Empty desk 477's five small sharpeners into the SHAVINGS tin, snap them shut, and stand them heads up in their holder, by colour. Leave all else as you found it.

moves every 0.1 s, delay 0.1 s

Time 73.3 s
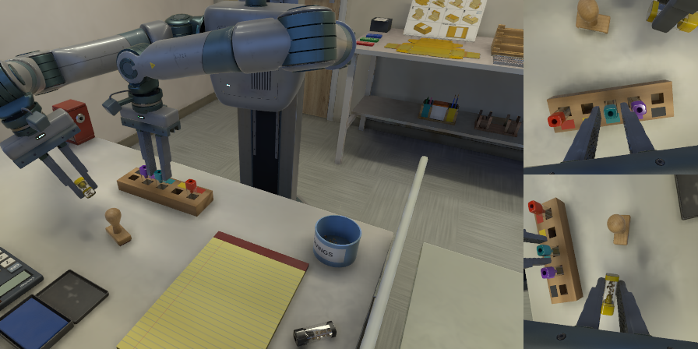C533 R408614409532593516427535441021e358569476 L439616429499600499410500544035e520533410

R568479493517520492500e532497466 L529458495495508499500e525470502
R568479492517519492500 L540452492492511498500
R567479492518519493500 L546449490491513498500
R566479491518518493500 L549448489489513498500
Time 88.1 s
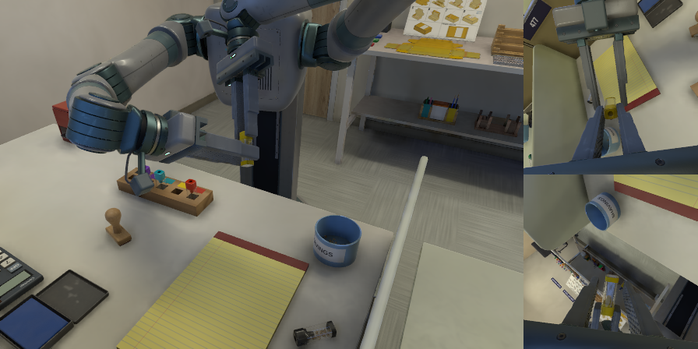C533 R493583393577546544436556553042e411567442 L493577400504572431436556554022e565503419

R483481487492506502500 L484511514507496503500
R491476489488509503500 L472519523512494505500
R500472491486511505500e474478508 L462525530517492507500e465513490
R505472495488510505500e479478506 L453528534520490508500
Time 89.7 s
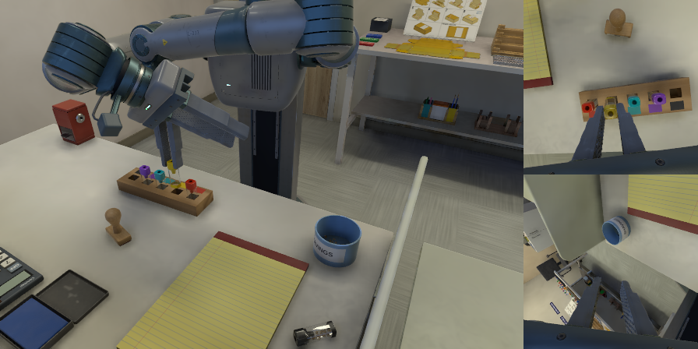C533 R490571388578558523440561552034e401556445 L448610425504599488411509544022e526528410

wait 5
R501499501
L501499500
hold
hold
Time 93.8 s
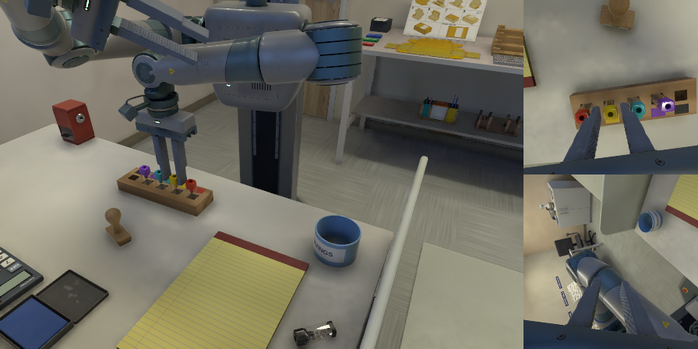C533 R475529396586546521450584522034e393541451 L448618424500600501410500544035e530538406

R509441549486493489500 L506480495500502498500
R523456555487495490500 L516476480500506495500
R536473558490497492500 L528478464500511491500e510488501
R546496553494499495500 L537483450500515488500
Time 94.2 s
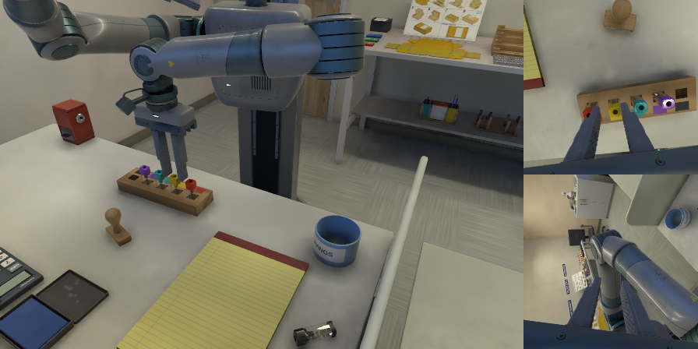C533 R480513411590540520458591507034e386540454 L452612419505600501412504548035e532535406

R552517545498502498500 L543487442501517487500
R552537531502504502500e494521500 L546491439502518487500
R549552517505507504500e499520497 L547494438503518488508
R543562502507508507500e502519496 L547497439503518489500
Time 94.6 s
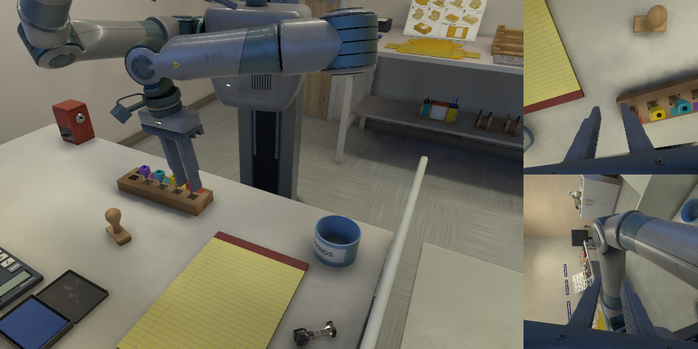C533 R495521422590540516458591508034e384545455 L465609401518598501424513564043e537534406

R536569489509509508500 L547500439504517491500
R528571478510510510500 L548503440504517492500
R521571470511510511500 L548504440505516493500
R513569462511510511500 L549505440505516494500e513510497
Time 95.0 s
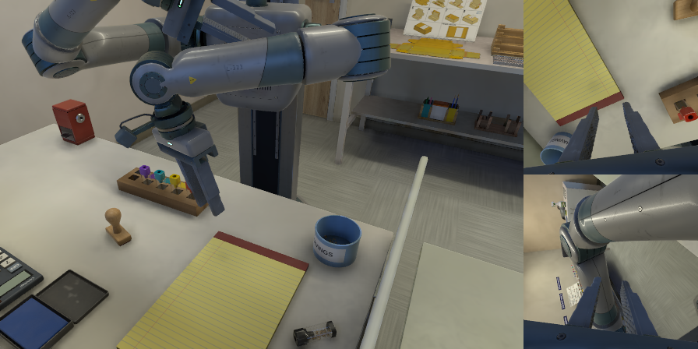C533 R504539418588546513453586519034e385549453 L477610384525597501436516575043e541536405

R507567457511510511500 L548506442506516496500
R501564452511510511500e520510489 L549507442506515497500
R497561449510510512500 L549507444506515498500
R493557447510510512500 L550508444506514499500
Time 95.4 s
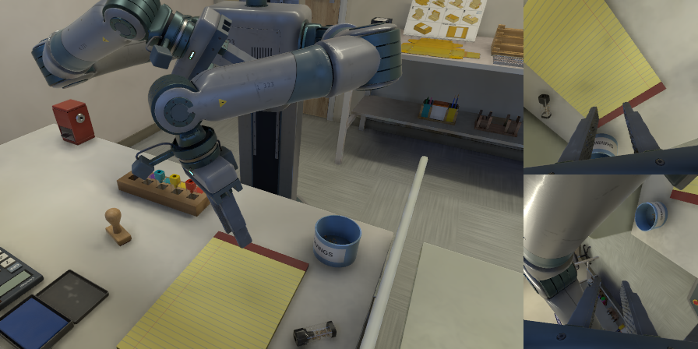C533 R506562402583555510445576536034e392555449 L493612364530595504451512587043e547540404

R491552449509509511500 L551508445506514499500
R491543457508507509500 L551508445506513500500
R493532468506506507500 L550508446506513501500
R496520481 L549507449505512501500
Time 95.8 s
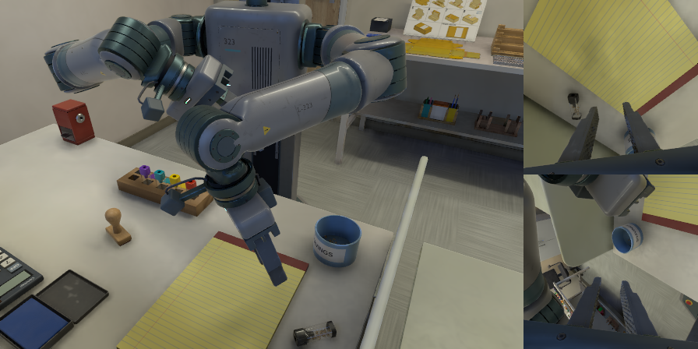C533 R504575389578562509442567546034e398556447 L507615349531595507462506592043e549544403

L545509454504511502500
L534513467503508501500
L521517480
R499499501 L509514491500503500500
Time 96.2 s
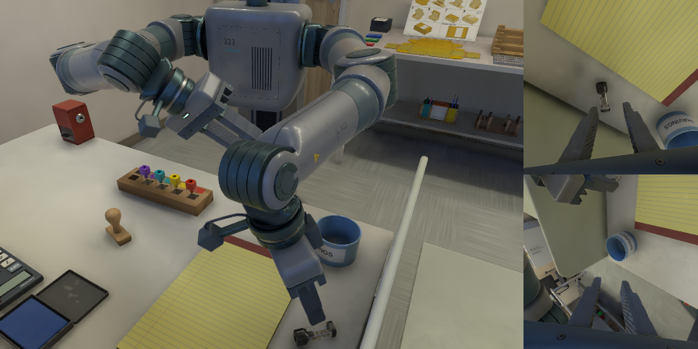C533 R503579385576564509441564549034e401557445 L521619335530595509472499596043e545551402

hold
L500503500
L500500502
hold
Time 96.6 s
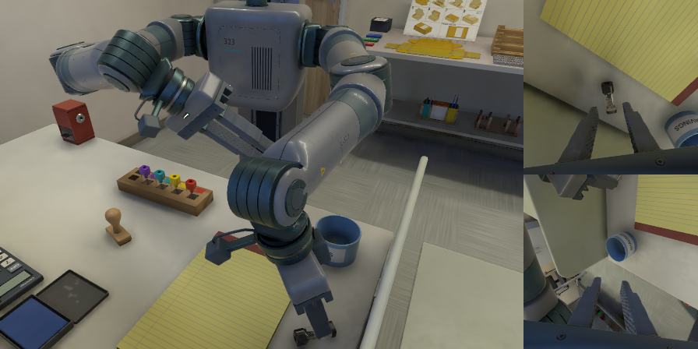C533 R503579385576564509441564549034e401557445 L521621333530595508474500597043e544552402

hold
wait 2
L499498503
R498499502 L499498504
hold
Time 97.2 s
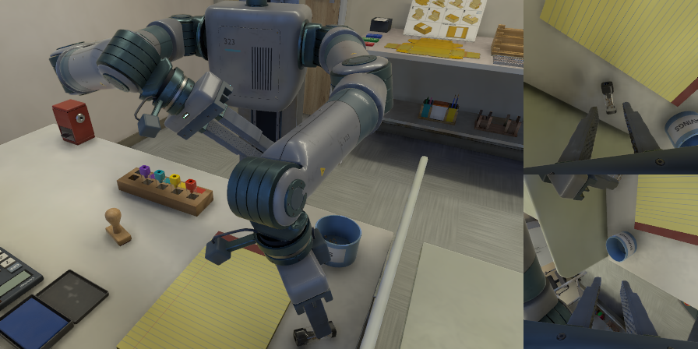C533 R503579385576564509441564549034e401557445 L521621334530595508474500597043e545552402

hold
hold
hold
R500499501 L503510502e495506500
L506521503e500512499
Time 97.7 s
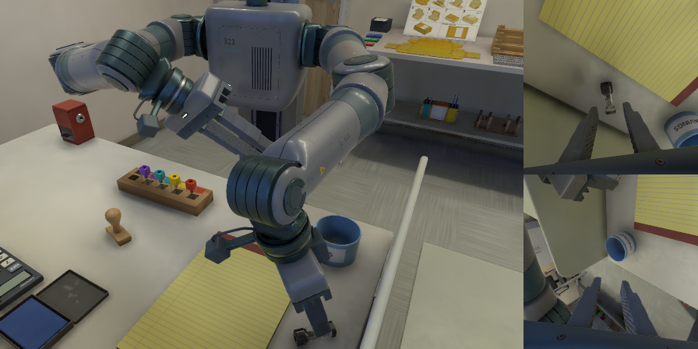C533 R503579386576564509441564549034e401557445 L521621334530595508474500597043e545552402

L509530503e503516499
L510530503e503516498
L508522502e500514499
L504512502
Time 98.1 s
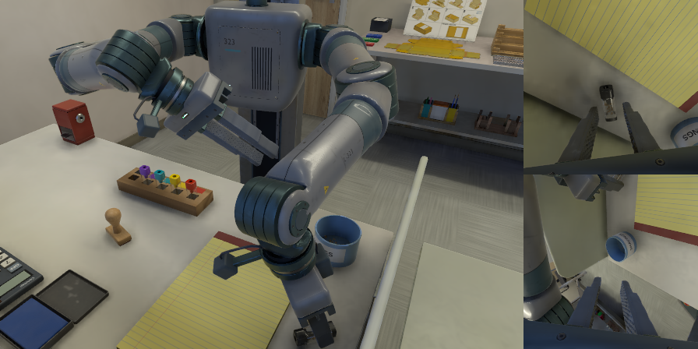C533 R503579385576564509441564549034e401557445 L524630334530595508474500597043e548555402

hold
hold
hold
L500498502500500500460
L500498502500500500460
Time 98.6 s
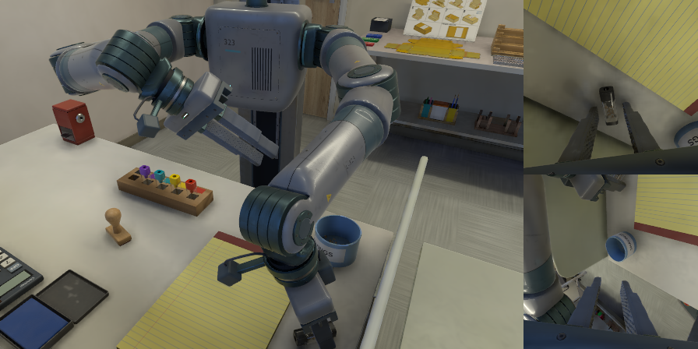C533 R503579385576564509441564549034e401557445 L524632334530595508474500597043e548556402

L500499502500500500460
hold
hold
hold
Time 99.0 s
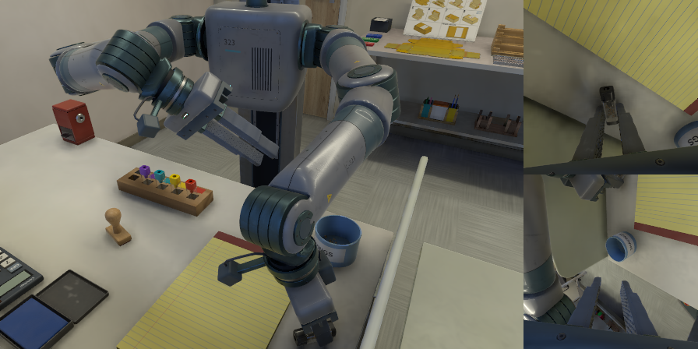C533 R503579385576564509441564549034e401557445 L524632334530595508474500597021e548556402

hold
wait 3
L500489503498500500500
L499479503496500501500
L499473505491499504500
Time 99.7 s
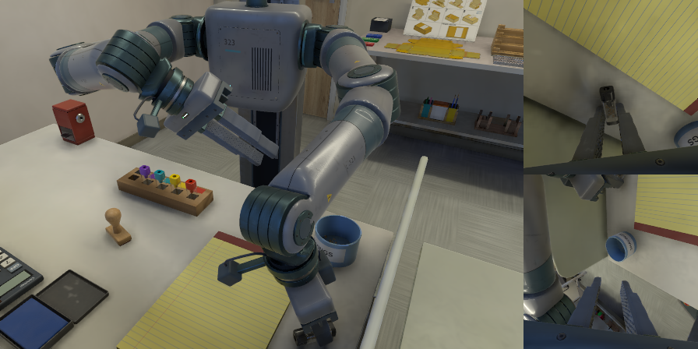C533 R503579385576564509441564549034e401557445 L524631334530595508474501597021e550555402

L498472507486497507500
L498475511481496510500
L499477514479496512500
L500479517477496513500
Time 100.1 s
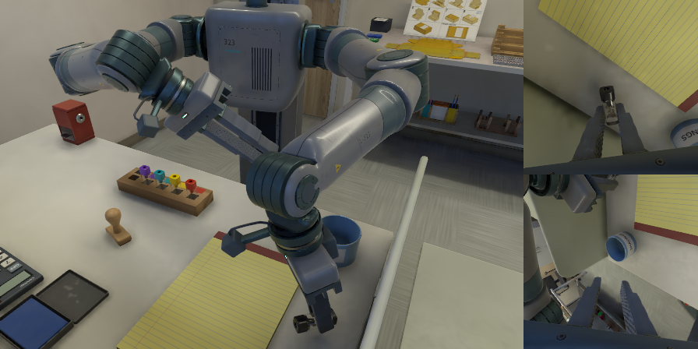C533 R503579385576564509441564549034e401557445 L524623336524597494471513595021e568547403

L502480520477497513500e568485518
L504481523476497513500
L506483525476497513500
L508485527476497513500
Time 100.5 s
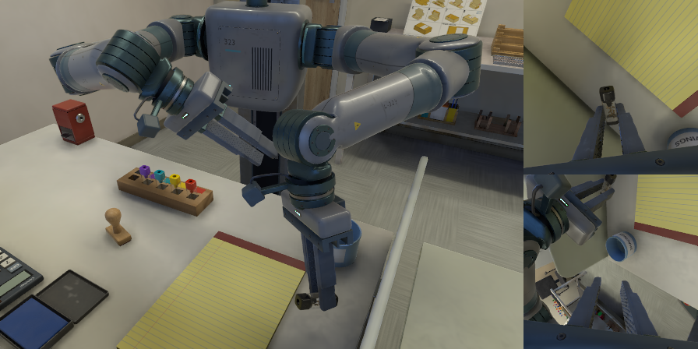C533 R503579385576564509441564549034e401557445 L525618341512595470465533588021e590543410

L510487529476498513500
R504501501498501500500 L512488531476498513500
R510505500496503501500 L514489532476499513500
R519510499492506503500 L515490533476500513500
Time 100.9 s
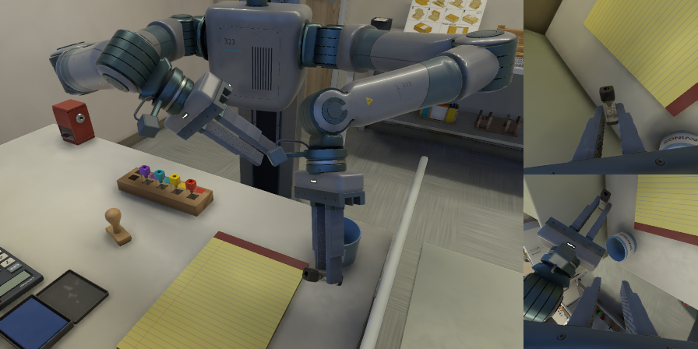C533 R503579385577564508441564549034e401557445 L528614349501584446457549576021e608545418

R527515497489509504500 L516491534476500513500
R534518496486511506500e504491499 L517493535476501513500
R537520495485512506500e509487497 L518494535475502513500
R541523494484512508500e517482495 L518495534475503513500
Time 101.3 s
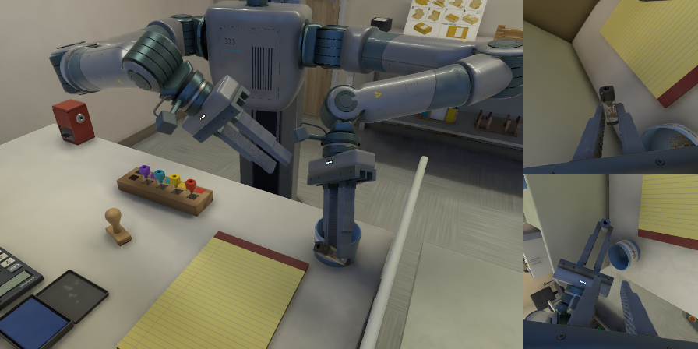C533 R512584384573568494442567547034e402555445 L534612359491568427450560562021e623553429

R543526493484511508500e525481493 L518495533475505513500
R544527493485510508500 L516494531476506513500
R543527493487508507500 L515495528477507512500
R536524493491506506500 L511495523481507510500
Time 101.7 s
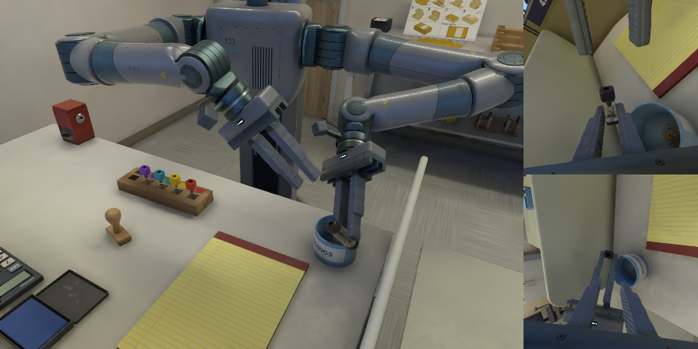C533 R525592381565571475442569543034e410549443 L539611368479545413443567548021e636562442

R527520494 L508496518485507508500
R516514495 L504496512490505505500
L501497507494503503500
hold
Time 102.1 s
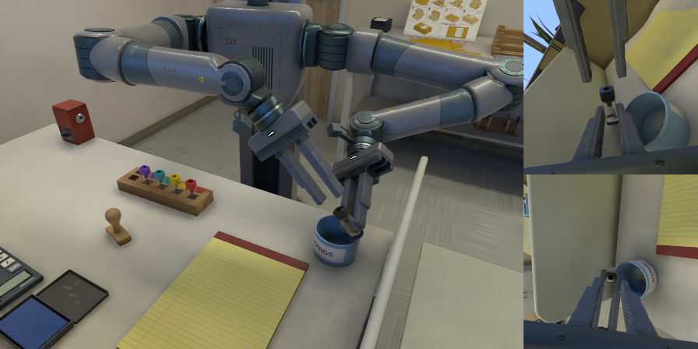C533 R533599379561572468440569541034e417549441 L542610373471529409440569541021e642566450

hold
hold
hold
L500499501
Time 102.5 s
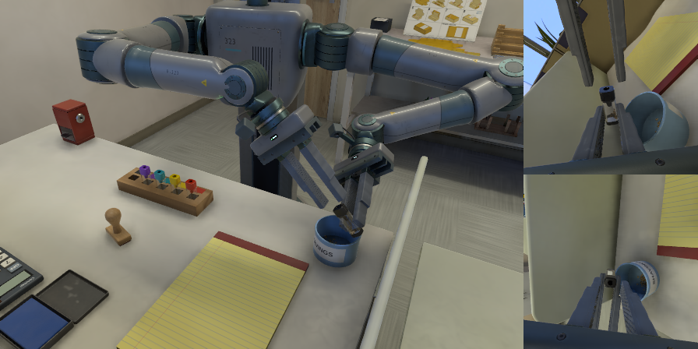C533 R534599379561572468440569541034e417549441 L542610374470528409440569541021e642566450

hold
hold
L500498500
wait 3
R505504499499500500500
R510509496498500501500
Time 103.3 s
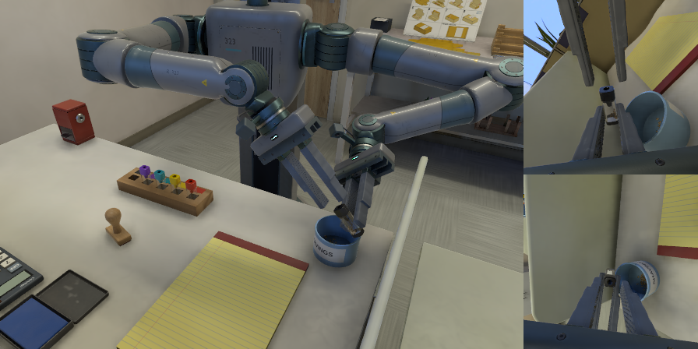C533 R534599379561572468440569541034e417549441 L542610373470528409440569541021e642566450

R513512495
R512512495
R508508496
hold
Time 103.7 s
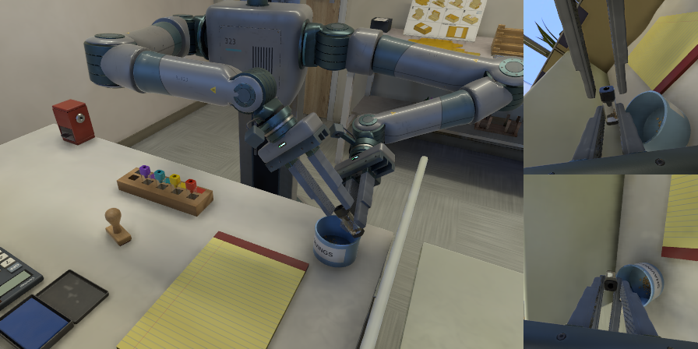C533 R538603377561572467440569540034e422552440 L542610373470528409440569541021e642566450

R501501500
hold
R500499502500501500466
hold
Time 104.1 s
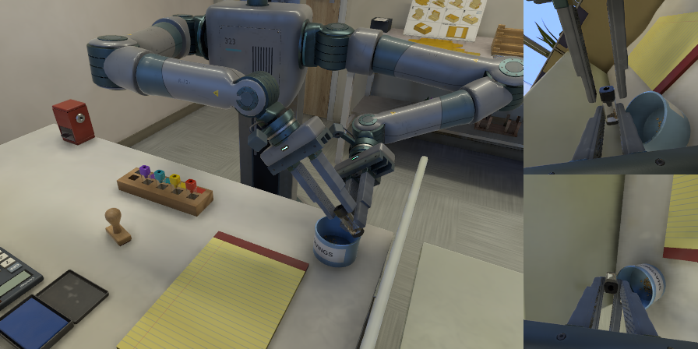C533 R538604377560572467440569540022e422552440 L542610373470528409440569541021e642566450

hold
hold
hold
R499499501 L499499501
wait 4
R497495503e498496501
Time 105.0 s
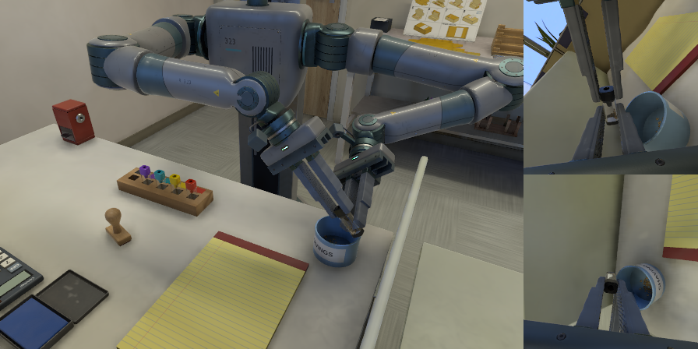C533 R538604377560572467440569541021e422552440 L542610374470528409440569541021e642566450

R493490505e494491502
R489485508499501501500e490487503
R485480510498502501500e486484504
R483478511e484482505
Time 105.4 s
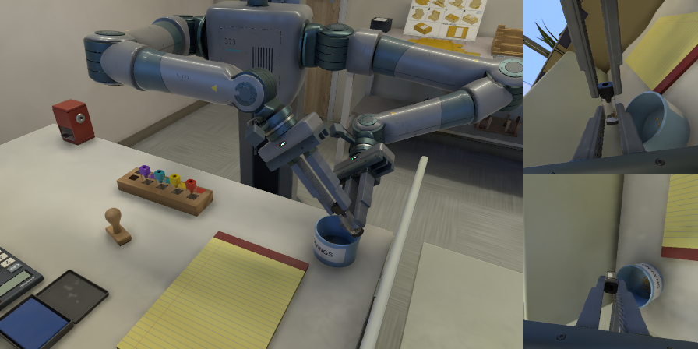C533 R536601378560572465440569541021e420548441 L542610373470528409440569541021e642566450

R483478511498502501500
R482478511
R484480510 L500499501499501498500
R488485508 L500499501496504487500
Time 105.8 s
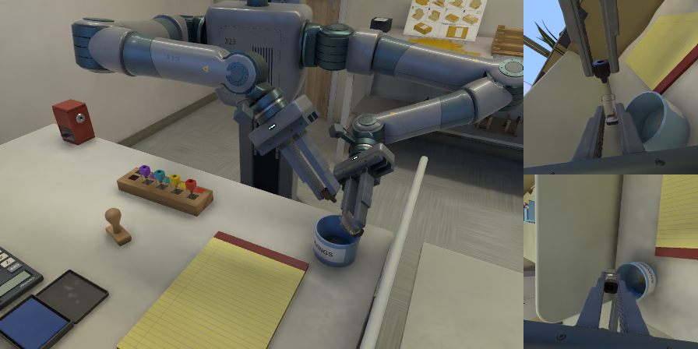C533 R530594381558572463440569540021e414543443 L542610374470528409440569541021e642566450

L500499501491508474500
L499499501486512459500e499494496
L499499501483516448500
L499498501481517442500
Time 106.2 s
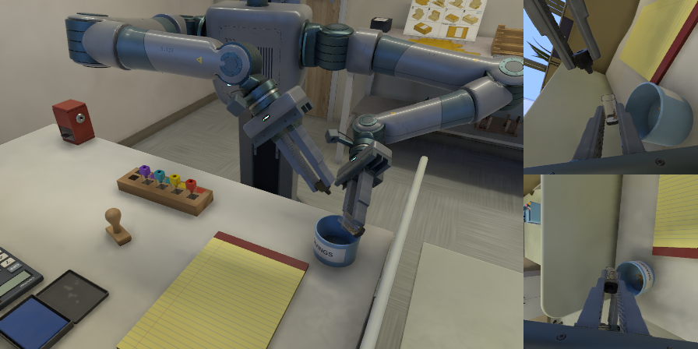C533 R529593382558572463440569540021e413541443 L542610374469527409472589536021e642565450

L499498501480518439500
L500498501479519438500e497492496
L499498501479519437500
L499498501479519437500
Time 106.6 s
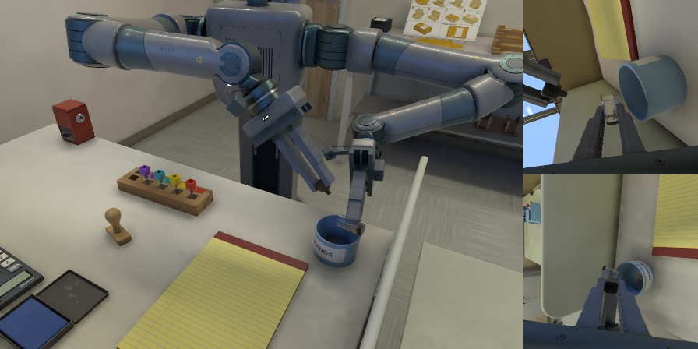C533 R529593382558572463440569540021e413541443 L542610373469528409537592515021e641563449

L499499501480519438500e498497498
L499499501481517442500
L500499502484515450500
L500498501488511465500
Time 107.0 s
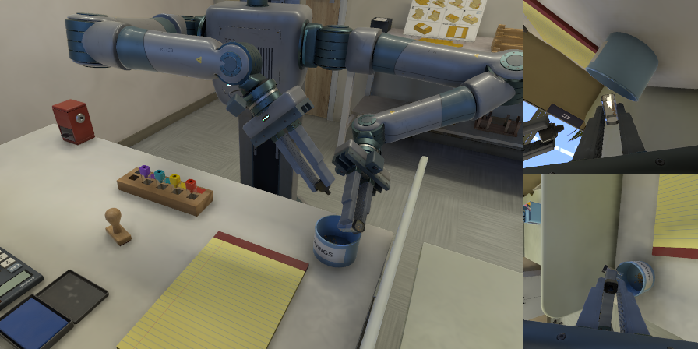C533 R529593382558572463440569540021e413542443 L542610373470528409581558491021e641562448

hold
hold
L499499501500500499500e501503501
L499499501504496512500e501508502
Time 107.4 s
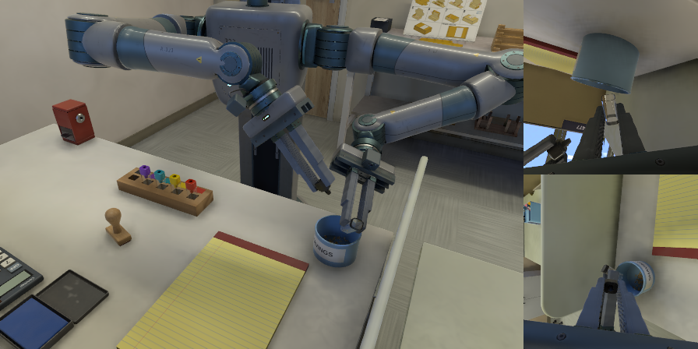C533 R529593382558572463440569540021e413542443 L542610373469528409591537481021e641562448

L499499502508492526500
L500499502513487541500
L500499502517484551500
L500498501519483558500e501505503
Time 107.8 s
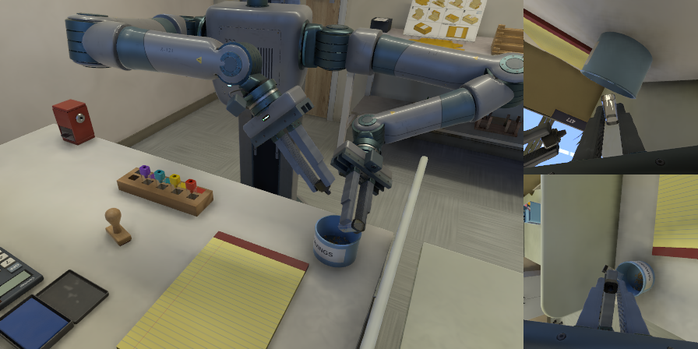C533 R529593382558572463440569540021e413542443 L542610374470528409574567496021e642564449

L499498501520482561500
L499498501520481562500
L500499501520481562500
L500499501520481562500
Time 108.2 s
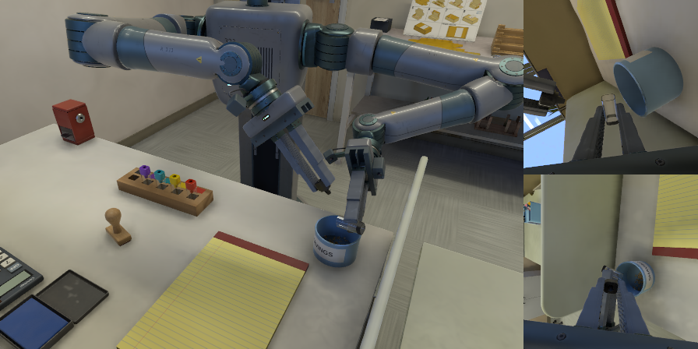C533 R529593382558572463440569540021e413541443 L542610374470528409518596523021e642566450

R501501500 L500499501520481562500e500505501
R509511496499500498500 L499499501519483558500
R518522490497500497500 L499498501516485550500
R521526488495502495500 L499499501511490535500
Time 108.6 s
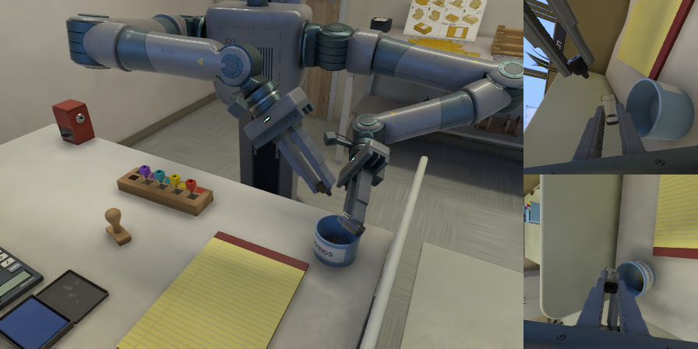C533 R531595381559572463441570540021e414544443 L542610374470528409455580539021e642568451

R520523488492504495500
R514515492491505496500
R510510495492504497500 L499498501501499503500
hold
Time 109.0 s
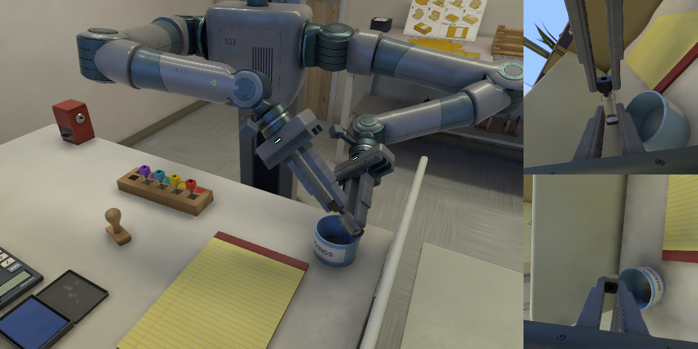C533 R536602377560566455445575537021e417550441 L542610374469527409441569541021e643568451

Re504502499
R500500501499501499500
hold
R499499502 L500498502
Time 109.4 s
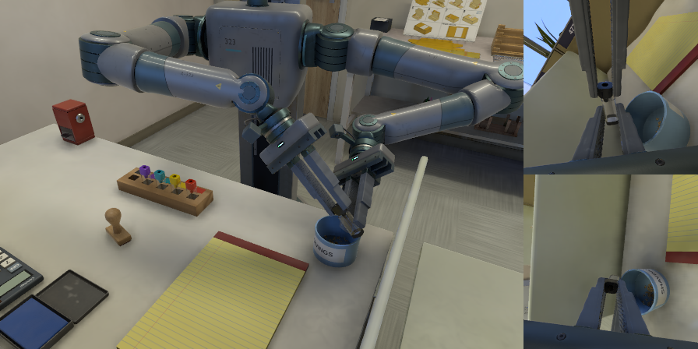C533 R537602377560564453447577535021e418550441 L542610373470528409440569541021e642568451

hold
hold
R501500500
R501501500
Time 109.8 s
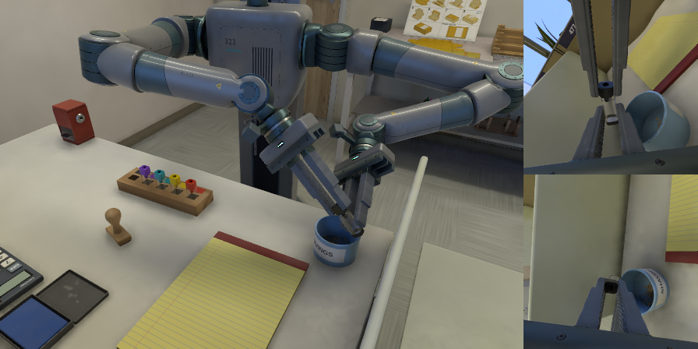C533 R537602377560564453447577536021e418550441 L542610374470528409440569541021e643568451

R502502500
R501502502
R500502504
R500502505
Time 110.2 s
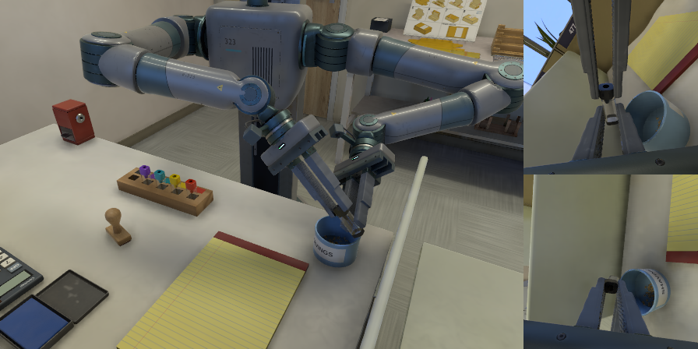C533 R538603377560564452447577536021e418551441 L542610374470528409440569541021e643568451

R499502506
R500502505501499500500
R500502503504497501500
R501502501507495503500
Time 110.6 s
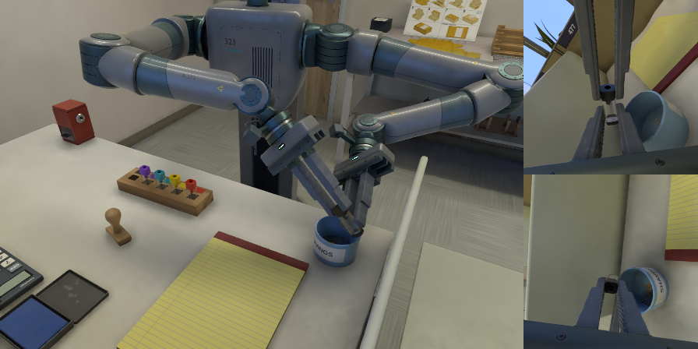C533 R537604378561564453447577536021e418551441 L542610374469528409441569541021e643568451

R502502499510493504500
R503502498511493505500
R504502498 L498495501499501501500
R504503498505497502500 L496493503
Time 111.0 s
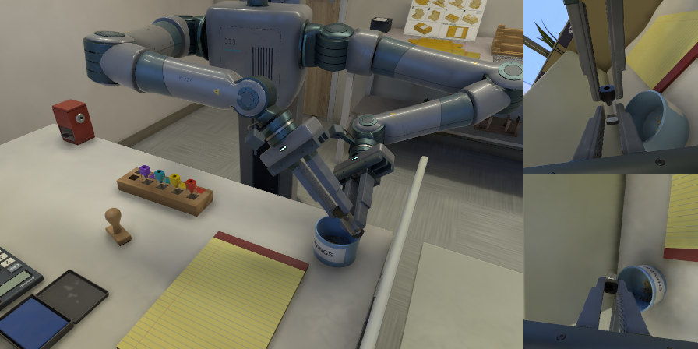C533 R538604377561571464441570540021e422550440 L543610373470528409440569541021e642568451

R505504498 L493491505498503502500
R505506498 L492490506
R505507498 L491490506497503502500
L491491506
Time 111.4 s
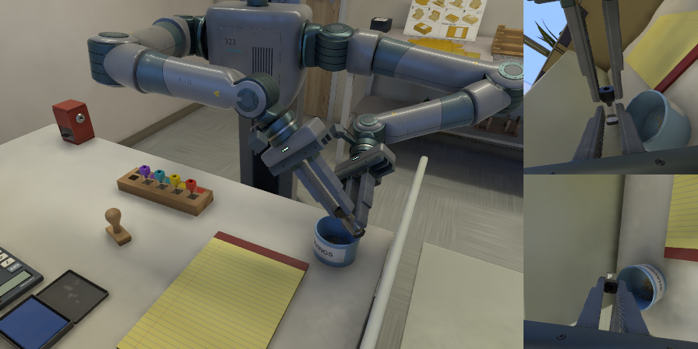C533 R539604376561572467440569540021e423551440 L543610373470528409440569540021e643568451

R502505500 L493493505498503501500
R500502501 L495496504499502501500
R498499502 L496497503
R497498503 L498498502500501500500
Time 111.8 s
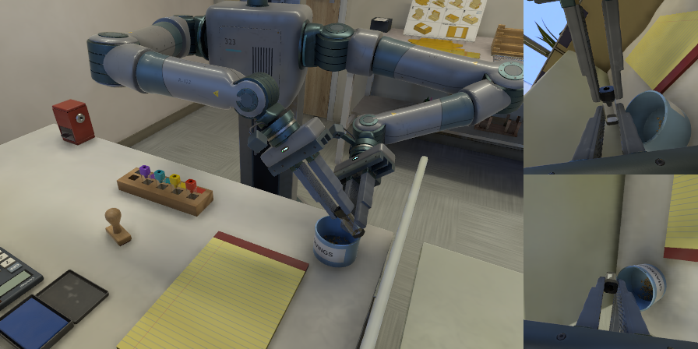C533 R538604376561572467440569540021e422551440 L542610373470528409440569541021e643568451

Re501497500 L499499502
R498498502 L500499502500500500500
hold
hold
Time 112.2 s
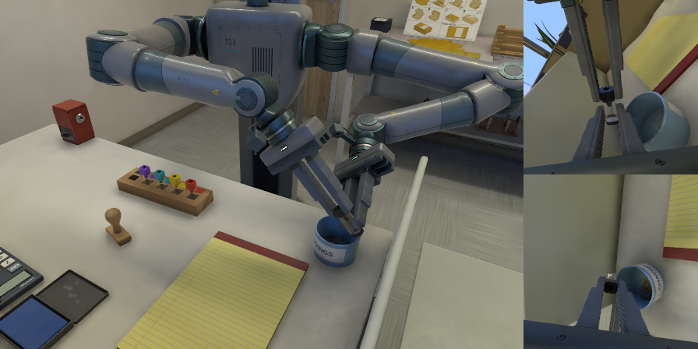C533 R538604377561572466440569540021e422549440 L542610374469528409440569541021e643568451

hold
L500499501500500500521
hold
hold
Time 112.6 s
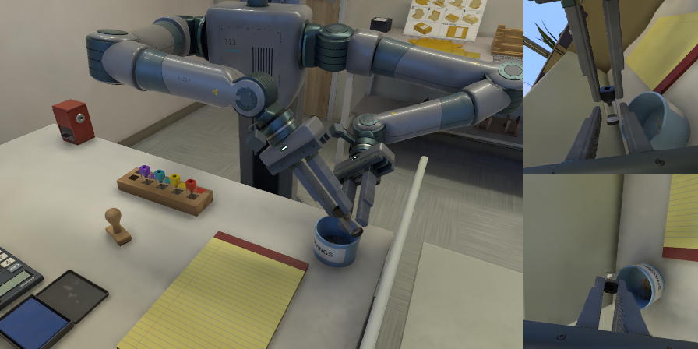C533 R538604377561572467440569540021e422549440 L542610374469528409440569541042e643568451

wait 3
R499498501
R492494497
R482489494
R468486497502499500500
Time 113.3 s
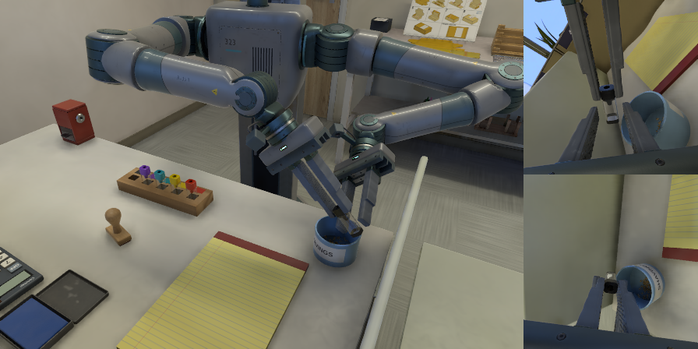C533 R537603377561572467440569540021e422549440 L542610374469528409440569541042e643568451

R457485505505498499500 L499499501
R447485518509497499500
R441485529511497499500e447499515
R437485537512496500500
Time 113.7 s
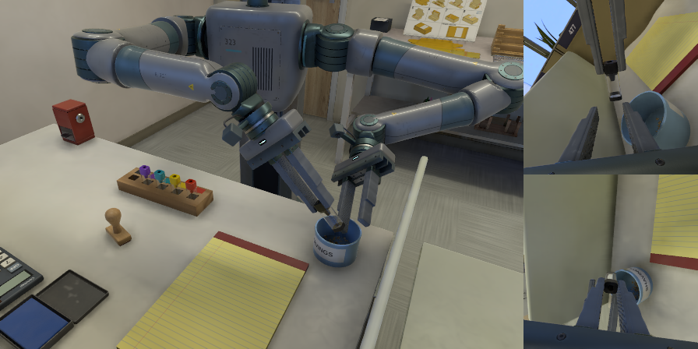C533 R524599378562573471440568543021e408549443 L542610373469528409440569541042e643568451

R436484541512495501500 L499497501
R436484543511495502500 L498489498498500499500
R436483543510495503500e449493525 L496479494496501497500
R435484543509495504500e451491527 L493467490
